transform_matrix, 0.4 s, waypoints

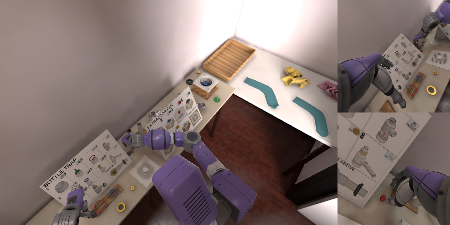R 660 -20 939, 0 0 -100, 98 18 0, 33, tips 15 23 125, 24 71 126, 6 71 125, -10 40 66. L 446 300 1182, 0 0 -100, -96 30 0, 96, tips 15 12 123, 21 -106 124, 4 -106 125, -13 -107 122. Base. Camera 75 121 2097, 44 -36 -82, -65 -76 -2
right matrix: -0.183 0.983 -0.002 0.660 0.983 0.183 0.002 -0.020 0.002 -0.001 -1.000 0.939; gripper: 0.033; thumb: 0.015 0.023 0.125; index: 0.024 0.071 0.126; middle: 0.006 0.071 0.125; ring: -0.010 0.040 0.066
left matrix: -0.297 -0.955 -0.001 0.446 -0.955 0.297 0.003 0.300 -0.002 0.002 -1.000 1.182; gripper: 0.096; thumb: 0.015 0.012 0.123; index: 0.021 -0.106 0.124; middle: 0.004 -0.106 0.125; ring: -0.013 -0.107 0.122
base: 0.000 0.000 0.000

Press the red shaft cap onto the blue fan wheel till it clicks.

right matrix: -0.182 0.983 0.000 0.660 0.983 0.182 0.002 -0.020 0.002 0.000 -1.000 0.935
left matrix: -0.297 -0.955 -0.002 0.446 -0.955 0.297 0.003 0.300 -0.002 0.002 -1.000 1.182
